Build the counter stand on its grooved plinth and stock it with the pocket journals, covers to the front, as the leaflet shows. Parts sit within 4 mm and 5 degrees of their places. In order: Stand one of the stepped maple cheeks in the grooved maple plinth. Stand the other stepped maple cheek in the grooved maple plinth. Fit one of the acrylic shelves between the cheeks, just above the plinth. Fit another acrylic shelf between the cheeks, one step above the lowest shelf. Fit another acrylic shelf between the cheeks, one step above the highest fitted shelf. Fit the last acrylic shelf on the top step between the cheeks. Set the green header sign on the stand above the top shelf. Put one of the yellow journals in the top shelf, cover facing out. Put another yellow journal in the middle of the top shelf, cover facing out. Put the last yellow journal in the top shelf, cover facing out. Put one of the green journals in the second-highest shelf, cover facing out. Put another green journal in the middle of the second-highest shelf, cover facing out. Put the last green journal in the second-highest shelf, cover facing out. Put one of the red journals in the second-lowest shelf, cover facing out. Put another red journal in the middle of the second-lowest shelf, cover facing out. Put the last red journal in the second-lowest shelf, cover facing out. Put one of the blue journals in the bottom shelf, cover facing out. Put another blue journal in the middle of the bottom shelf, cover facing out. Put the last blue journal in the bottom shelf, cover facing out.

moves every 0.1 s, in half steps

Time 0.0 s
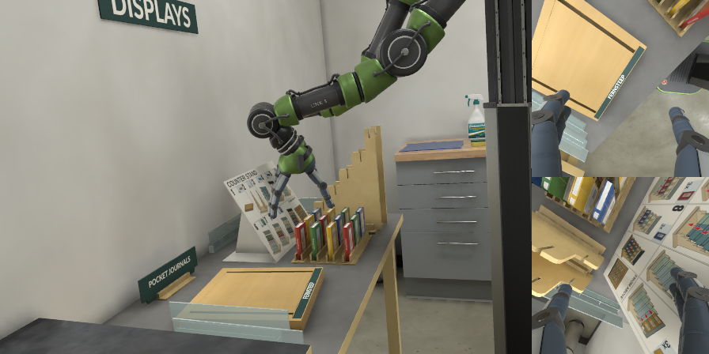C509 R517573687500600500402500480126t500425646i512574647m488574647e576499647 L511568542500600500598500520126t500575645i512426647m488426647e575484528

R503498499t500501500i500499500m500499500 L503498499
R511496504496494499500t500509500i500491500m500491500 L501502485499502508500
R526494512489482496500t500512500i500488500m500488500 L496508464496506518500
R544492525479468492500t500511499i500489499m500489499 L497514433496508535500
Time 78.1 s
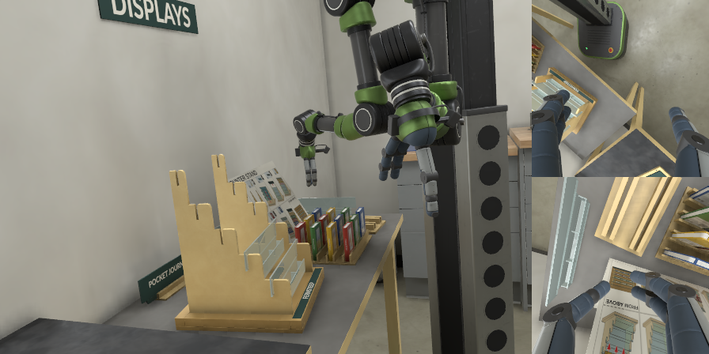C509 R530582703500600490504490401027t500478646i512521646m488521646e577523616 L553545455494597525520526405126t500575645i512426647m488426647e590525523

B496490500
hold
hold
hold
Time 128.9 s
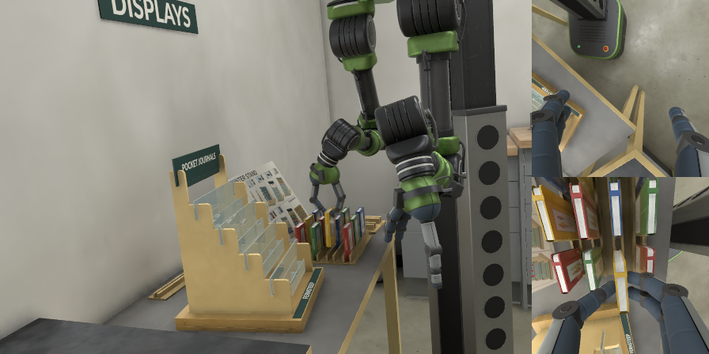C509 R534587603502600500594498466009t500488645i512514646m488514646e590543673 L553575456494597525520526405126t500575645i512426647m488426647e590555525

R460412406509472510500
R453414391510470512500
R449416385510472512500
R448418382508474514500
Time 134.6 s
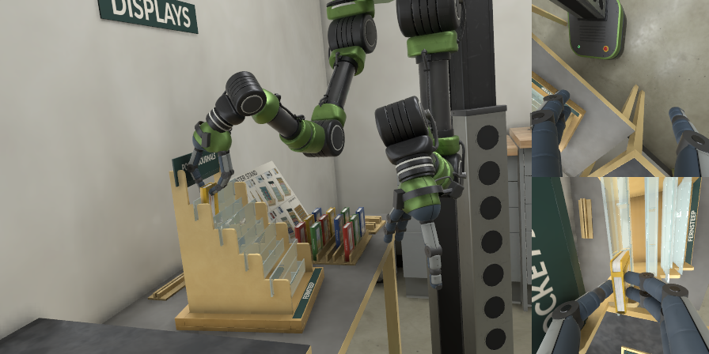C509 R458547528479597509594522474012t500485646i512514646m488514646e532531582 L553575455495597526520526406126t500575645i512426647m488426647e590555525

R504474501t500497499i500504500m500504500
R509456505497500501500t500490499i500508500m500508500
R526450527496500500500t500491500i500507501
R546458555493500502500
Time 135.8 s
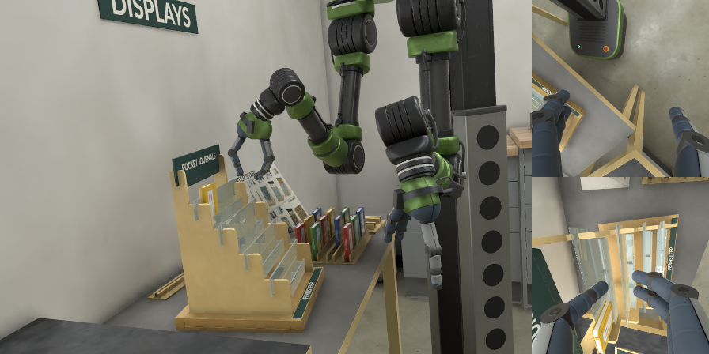C509 R482546560477597500594522473032t500475645i512524646m488524647e551550609 L553575455495597526520526406126t500575645i512426647m488426647e590555525

R564572609494506487500
R551580611493508485500
R534586611492510482500
R521590610492510480500
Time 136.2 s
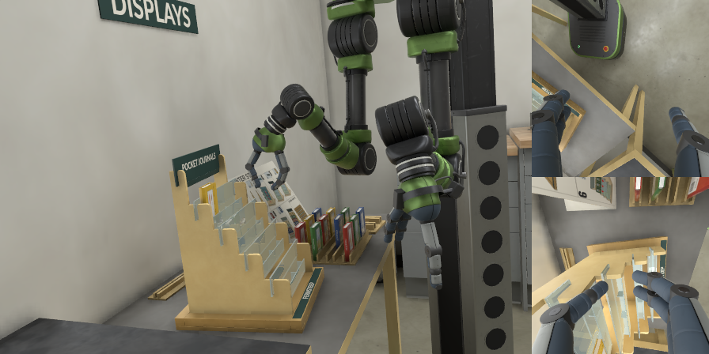C509 R490557575483599497594515470032t500475645i512524646m488524647e563555627 L553575455495597526520526406126t500575645i512426647m488426647e590555525

R508594610498510478500
R500596609500510477500
R497594606504508478500
R499588602505506481500
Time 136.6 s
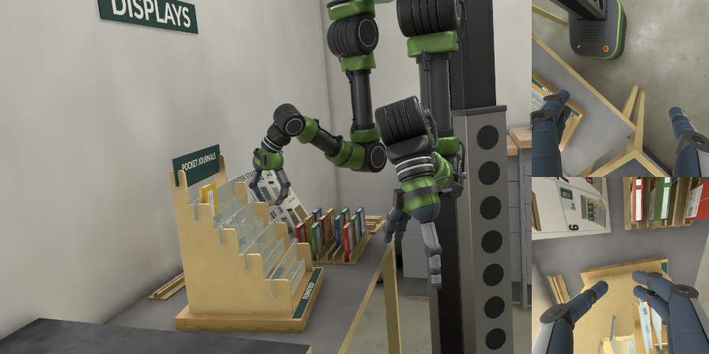C509 R492574594497600496593501464032t500475645i512524646m488524647e573555636 L553575456495597526520526406126t500575645i512426647m488426647e590555525

R506570588506504485500
R510552570503504491500
R511530545502502494500
hold
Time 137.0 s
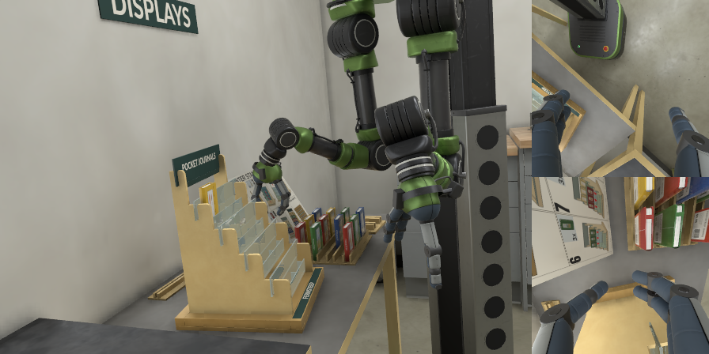C509 R492583606504600498592495462032t500475645i512524646m488524647e579554639 L553575456495597526520526406126t500575645i512426647m488426647e590555525

hold
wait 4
R500500500
hold
hold
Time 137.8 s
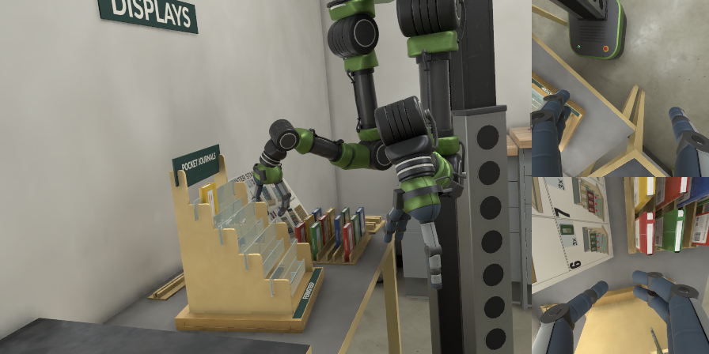C509 R493584607504600498592495462032t500475645i512524646m488524647e579554639 L553575456495597526520526405126t500575645i512426647m488426647e590555525

hold
R502498501
B493496500
B482488500
B469478499
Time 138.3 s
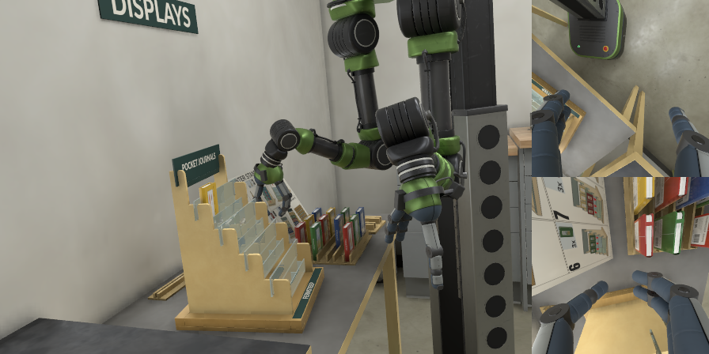C509 R494584608505600499592495462032t500475645i512524646m488524647e582554641 L554576457495596526520526406126t500575645i512426647m488426647e593555528

B459471499
B453467499
B452467499
B456470499
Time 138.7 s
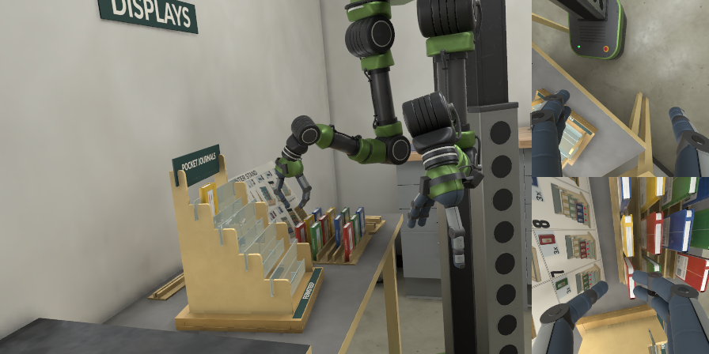C509 R512584627504600498592495462032t500475645i512524646m488524647e599554658 L572575476494597525519526405126t500575645i512426647m488426647e609555545

B464476500
B476483500
B489492500
hold
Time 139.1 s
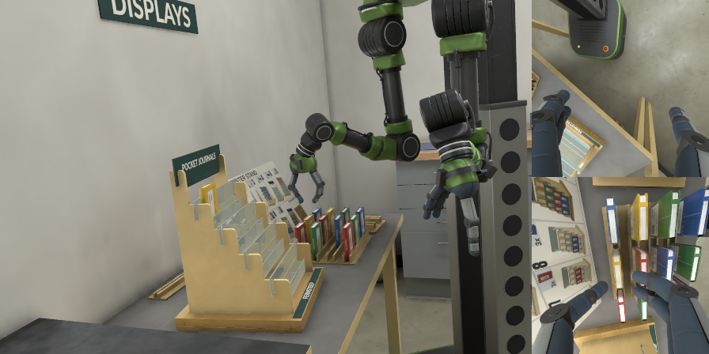C509 R522584637504600498592496462032t500475645i512524646m488524647e608554668 L581575486494597525519526405126t500575645i512426647m488426647e618555555

hold
hold
hold
hold
